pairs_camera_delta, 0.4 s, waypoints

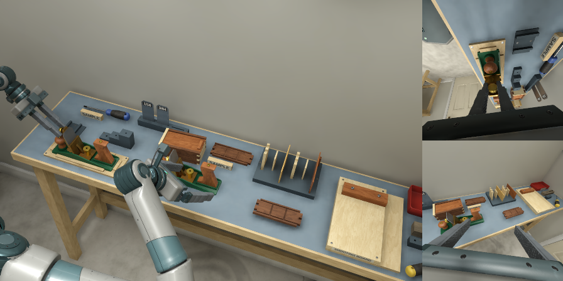R -52 120 1219, 52 12 84, 67 56 -50, 128. L -541 -36 1514, 64 68 35, 34 -66 67, 24. Base. Camera 1200, 4 -69 -72

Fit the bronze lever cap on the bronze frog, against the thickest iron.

R: position x=+1 y=+1 z=+0 rotation rx=+0.0 ry=-0.4 rz=-0.1 | L: position x=+1 y=+3 z=+2 rotation rx=-0.1 ry=+0.2 rz=-0.2 grip=-24 | base forward=+0 left=-1 turn_left=+0.0
